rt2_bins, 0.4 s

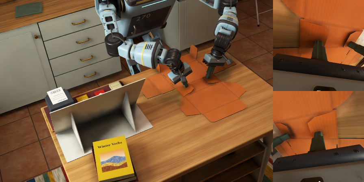R 629 -77 23, 0 35 -94, 0 -94 -35, 0. L 628 63 23, 0 -35 -94, -1 -94 35, 0. Base. Camera 1814 -822 1163, -71 28 -64, 43 90 -9

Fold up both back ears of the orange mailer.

0 127 127 152 127 128 128 255 122 135 168 130 126 117 252 128 128 128
